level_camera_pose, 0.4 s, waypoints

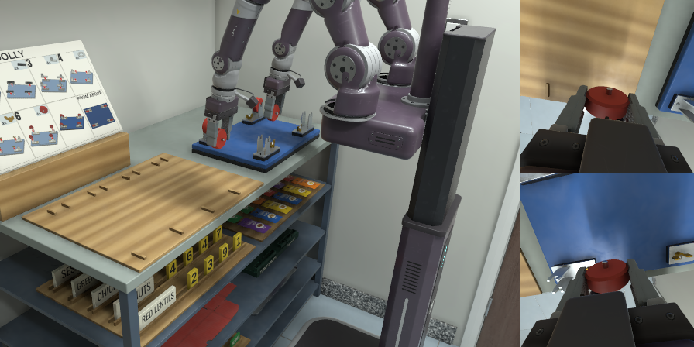R 68 480 1565, -10 99 6, 50 0 86, 58. L -96 479 1282, -9 99 5, 50 0 87, 58. Base. Camera 634, 2 42 91, 100 -5 0
R517620641490599506550500586058 L476620570491599505550500587058 B500500500

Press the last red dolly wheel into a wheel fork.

R517620641491599505551500586049 L476620571491599505550500587049 B481391499
